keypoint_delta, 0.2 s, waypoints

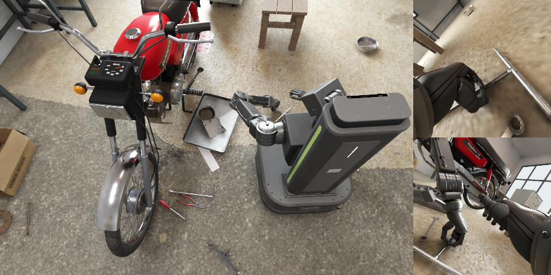R 453 1415 1018, -61 76 23, -56 -62 55, 0, tips 54 81 67, 20 68 88, 4 71 93, -11 66 89, -27 58 77. L 365 1548 1037, 4 100 -3, -66 0 -75, 0, tips 14 -31 89, 16 -45 92, 6 -38 53, -8 -36 47, -18 -35 43. Base. Camera 1551, -7 88 47, 100 7 0

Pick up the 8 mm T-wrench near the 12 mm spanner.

R500500500502503497497497502t500499501i500500500m500500500r500500500l500501500 L490482509515497479521497485t505476481i507525475m500500500r500500500l500500500 B500500500
